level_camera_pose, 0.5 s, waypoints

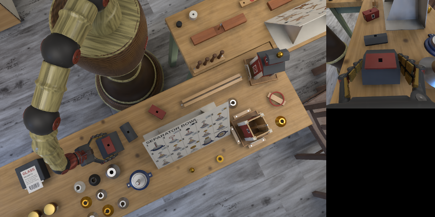R -282 1484 -11, 64 70 32, 44 0 -90, 107. Base. Camera 1511, 0 99 12, 100 0 0
R429871247564570532544500410107 B500500500

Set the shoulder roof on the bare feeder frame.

R434843255565570531544500410098
